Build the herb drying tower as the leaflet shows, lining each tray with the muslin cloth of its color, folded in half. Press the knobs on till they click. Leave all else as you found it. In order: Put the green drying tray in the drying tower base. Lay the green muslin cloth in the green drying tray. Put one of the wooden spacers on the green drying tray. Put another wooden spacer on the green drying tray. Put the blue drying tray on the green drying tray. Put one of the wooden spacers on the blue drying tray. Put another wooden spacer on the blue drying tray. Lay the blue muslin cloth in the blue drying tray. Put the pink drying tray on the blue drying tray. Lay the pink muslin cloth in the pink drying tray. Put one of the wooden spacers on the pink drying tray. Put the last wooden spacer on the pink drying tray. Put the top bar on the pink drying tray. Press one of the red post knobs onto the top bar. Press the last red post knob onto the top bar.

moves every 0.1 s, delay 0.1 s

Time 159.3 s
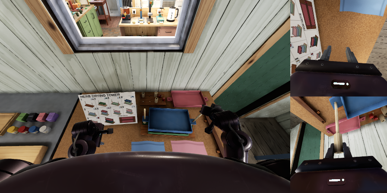C555 R595637321526573564408500538027e565620202 L437659281500600506501506400048e447612188 E500554

R500508499
R500508499
R500507499
R499507499
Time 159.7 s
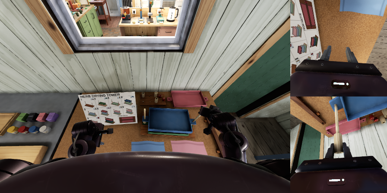C555 R595641321526573564408500538027e569618199 L437659281500600506501506400048e447612188 E500554

R499508499
R500507499e512494496
R499506499e511495497
R499505499e505498498
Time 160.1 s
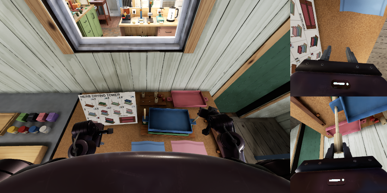C555 R595644321526573564408500538027e573616197 L437659281500600506501506400048e447612188 E500554

R500504499e502499499
R499502499e501499499
hold
hold
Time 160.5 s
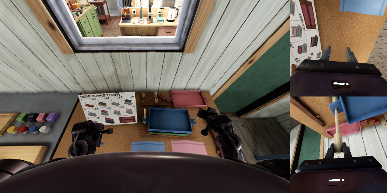C555 R595646321526573564408500538027e574615197 L437659281500600506501506400048e446612188 E500554

R500499499
hold
hold
R499503499e500504500 L499503499e501504500
R499510499e500510500 L499510499e501510500
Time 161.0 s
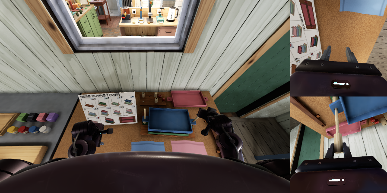C555 R595646321526573564408500538027e574615197 L437659281500600506501506400048e446612188 E500554

R499516499e501517500 L500517499e500517500
R500521499e502520500 L500522499e500520500
R500526499e502520499 L499527499e501521500
R499524499e501520500 L499524499e501520500
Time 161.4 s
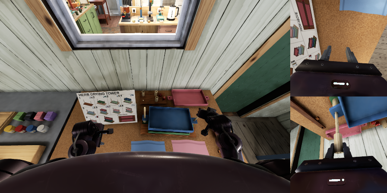C555 R595647321526573564408500538027e575615197 L437659281500600506501506400048e447612188 E500554

R499520499e500520500 L500520499e500520500
R499518499e500520501 L500518499e499520500
R500519499e500520500 L499520499e500520500
R500519499e500520500 L499519499e500520500
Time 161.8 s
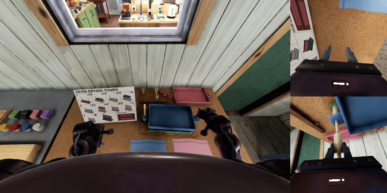C555 R595648321526573564408500538027e575615196 L437660281500600506501506400048e447612188 E500554

R500519499e500520501 L500518500e500520500
R499519499e500520500 L500519500e500520500
R499519499e500520501 L499520499e500520500
R499516499e499521501 L499517499e499520500
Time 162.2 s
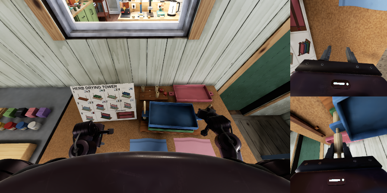C555 R595648321526573564408500538027e575615196 L437660281500600506501506400048e447612188 E500554

R500509499e497519502 L500510499e499518500
Re498510502
hold
R499500500
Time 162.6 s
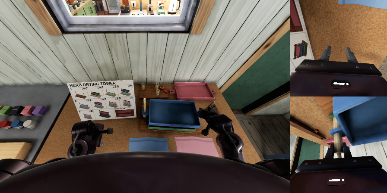C555 R595645321526573564408500538027e574615197 L437658281500600506501506400048e447612188 E500554

hold
hold
R500499499500500500515
hold
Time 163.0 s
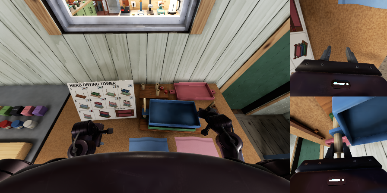C555 R595646321526573564408500538027e575615197 L437658281500600506501506400048e447612188 E500554

R499499499
R499500499
hold
hold
hold
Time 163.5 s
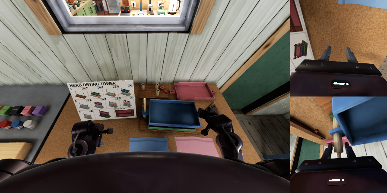C555 R595646321526573564408500538042e575615197 L437658281500600506501506400048e447612188 E500554

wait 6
Re519492499
Re535485498
R500500499e538483500
Re536483502
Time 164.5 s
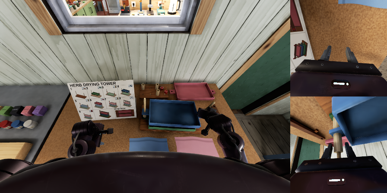C555 R595646321526573564408500538042e583612196 L437659281500600506501506400048e447612188 E500554

Re534481504
Re533479506
Re533478508
Re532477510
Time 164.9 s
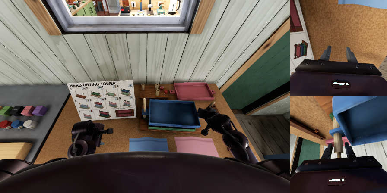C555 R595646321526573563408500538042e598603198 L437658281500600506501506400048e447612188 E500554

Re530475512
Re529474513
R499499499e527473515
R498499498e520477514
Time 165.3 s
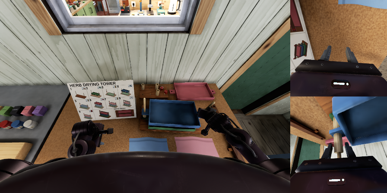C555 R595646321526573564408500538042e612592203 L437658281500600506501506400048e447612188 E500554

R496498495498500500500e508491505
R494497489496500501500e494506495
R492495483494500503500e483517489
R488494479492499503500
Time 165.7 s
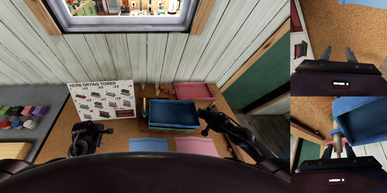C555 R594646319526575561408500539042e616588205 L437658281500600506501506400048e446612188 E500554

R483494480491497503500
R478494484491494503500e487529518
R474495492493491501500e501517528
R472496500495488500500e516501534
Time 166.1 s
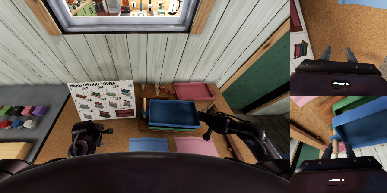C555 R587643311519583553406500534042e608599206 L437658281500600506501506400048e447612189 E500554

R470496503496486501500e527486539
R469496502496486501500e530477542
R469496501496487501500e526476543
R470495503497487501500e518480542
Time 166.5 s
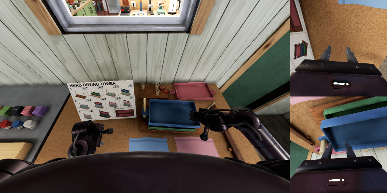C555 R576641311510586551402501517042e617595221 L437658281500600506501506400048e447612188 E500554

R470495508498487501500e509489539
R469496514500489501500e500499536
R469496521503491501500e493507533
R469496527504492501500e491511531
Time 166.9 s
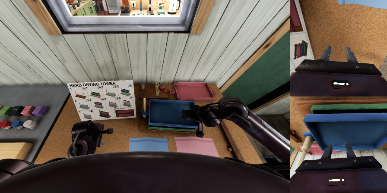C555 R561640315499587549400500497042e621590239 L437658281500600506501506400048e447612188 E500554

R470496529505492501500e487513527 L499500499
R470496528505492501500e483517522
R469496528505493501500e481519520
R469496528505493501500
